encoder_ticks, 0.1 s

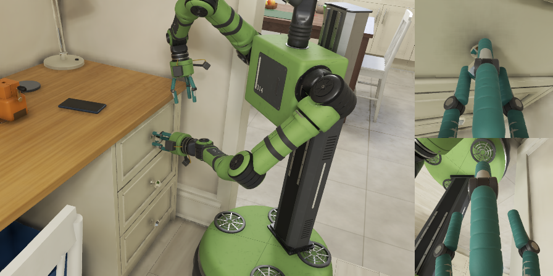R joints 131 -18 126 136 62 64 61, 267 -307 775, -12 24 -96, 41 -87 -27, 67. L joints 39 -6 -100 74 -49 -30 142, 377 -307 619, 48 -85 -21, -54 -47 69, 34. Torso joints 528. Camera 746 907 1347, -38 -79 -49, -92 39 8
3534,1843,3477,3594,2755,2772,2748,67,2497,1977,909,2889,1495,1709,3665,34,528

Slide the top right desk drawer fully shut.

3536,1841,3477,3597,2755,2772,2747,67,2499,1976,911,2886,1500,1712,3665,54,528
